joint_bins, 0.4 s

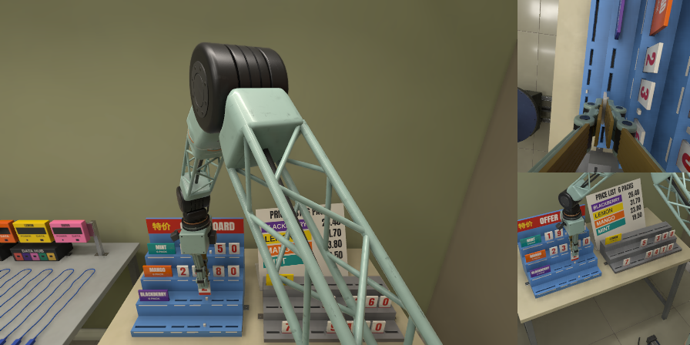R joints -30 44 94 -1 43 -59, 743 412 192, -1 -2 -100, 100 0 -1, 4. Torso joints 167. Base. Camera 73 210 857, 94 0 -34, 0 -100 0

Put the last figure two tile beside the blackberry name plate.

113 143 101 128 140 143 0 128 128 128 128
